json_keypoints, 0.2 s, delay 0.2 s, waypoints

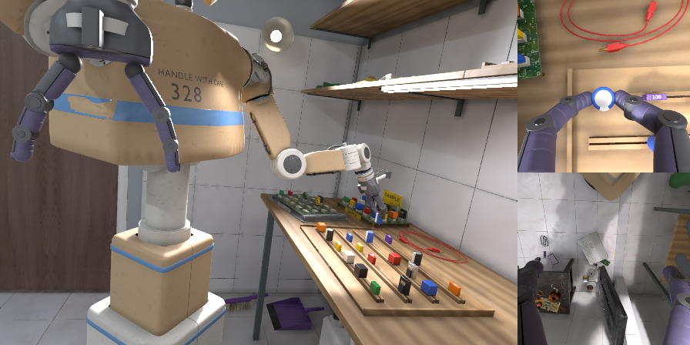R 241 -342 1139, 0 0 -100, 77 64 0, 126, tips 0 -74 146, 0 74 147. L 413 613 892, 40 33 -86, 62 -78 -1, 18, tips 0 18 145, 0 -17 146. Base. Camera 546 -554 1204, -47 86 -19, 86 49 11
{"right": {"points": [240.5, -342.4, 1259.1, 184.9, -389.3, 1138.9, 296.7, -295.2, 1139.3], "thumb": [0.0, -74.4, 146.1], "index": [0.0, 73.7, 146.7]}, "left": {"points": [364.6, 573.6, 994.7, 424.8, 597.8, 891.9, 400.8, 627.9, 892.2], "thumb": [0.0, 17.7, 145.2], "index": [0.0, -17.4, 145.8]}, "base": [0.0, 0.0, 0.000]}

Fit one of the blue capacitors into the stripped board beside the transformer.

{"right": {"points": [240.1, -342.7, 1259.0, 184.7, -389.6, 1138.8, 296.4, -295.6, 1139.2], "index": [0.0, 73.6, 146.8]}, "left": {"points": [266.6, 628.2, 1024.1, 322.4, 658.1, 921.4, 307.5, 676.7, 921.5], "thumb": [0.0, -1.8, 136.2], "index": [0.0, 13.0, 130.9]}, "base": [0.3, 0.5, -0.001]}
